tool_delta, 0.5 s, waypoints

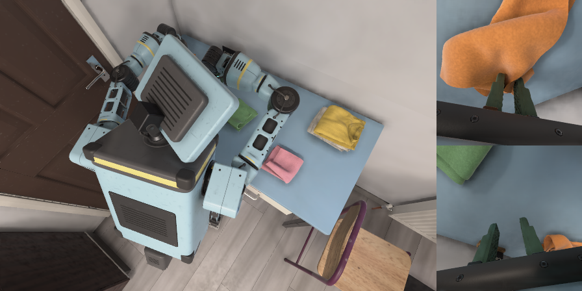R -88 788 662, -4 96 29, -98 3 -21, 34. L -274 883 935, 24 95 22, -17 -18 97, 16. Base. Camera 1746, -10 92 38, 99 10 0

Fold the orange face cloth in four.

R500500500 L500497500500500500493 B500500500
